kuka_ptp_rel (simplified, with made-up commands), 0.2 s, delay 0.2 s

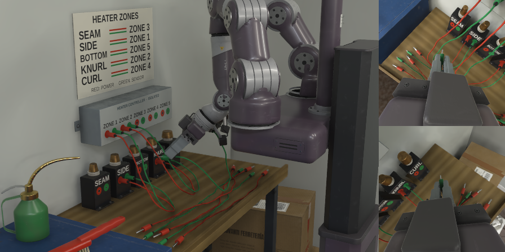R joints -6 33 36 117 41 -50 6, 433 -259 176, 55 -44 -71, -62 -78 1, 9. L joints -43 24 42 122 66 -48 10, 358 119 198, 61 36 -71, 50 -86 -1, 10. Torso joints 870. Base. Camera -485 1351 680, 52 -82 -26, -85 -53 -1

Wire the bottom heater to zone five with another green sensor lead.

R: PTP_REL {A1 1.59, A2 -3.92, A3 -0.96, A4 2.59, A5 -5.40, A6 1.74, A7 -2.21}
R: GRIP(0.2)
L: PTP_REL {A1 -3.28, A2 2.47, A3 -3.83, A4 -3.46, A5 2.19, A6 1.79, A7 -6.51}
L: GRIP(0.1)
